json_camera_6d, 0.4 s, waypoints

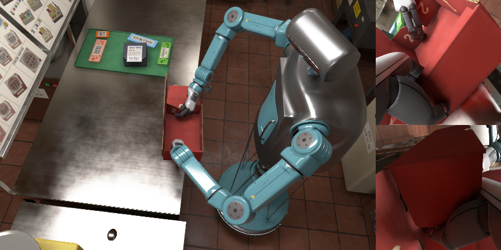R -44 -53 1510, -67 51 54, 0 73 -68, 0, tips 15 41 123, 22 54 126, 4 53 124. L -60 137 1375, -28 54 79, 1 83 -56, 4, tips 14 -39 121, 20 -57 123, 5 -58 123. Base. Camera 2115, 4 -54 -84
{"right": {"position": [-0.044, -0.053, 1.510], "rotation": [0.739, 0.457, 0.495, 0.003, 0.732, -0.682], "gripper": 0.000, "thumb": [0.015, 0.041, 0.123], "index": [0.022, 0.054, 0.126], "middle": [0.004, 0.053, 0.124]}, "left": {"position": [-0.060, 0.137, 1.375], "rotation": [0.959, 0.149, 0.242, 0.012, 0.830, -0.558], "gripper": 0.004, "thumb": [0.014, -0.039, 0.121], "index": [0.020, -0.057, 0.123], "middle": [0.005, -0.058, 0.123]}, "base": [0.000, 0.000, 0.000]}

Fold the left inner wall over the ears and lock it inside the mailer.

{"right": {"position": [-0.043, -0.049, 1.518], "rotation": [0.731, 0.464, 0.501, 0.001, 0.733, -0.680], "gripper": 0.000, "thumb": [0.017, 0.055, 0.118], "index": [0.020, 0.041, 0.121], "middle": [0.004, 0.050, 0.122]}, "left": {"position": [-0.060, 0.148, 1.379], "rotation": [0.961, 0.111, 0.254, 0.001, 0.915, -0.404], "gripper": 0.000, "thumb": [0.019, -0.061, 0.112], "index": [0.020, -0.042, 0.118], "middle": [0.005, -0.053, 0.121]}, "base": [0.000, 0.000, 0.000]}
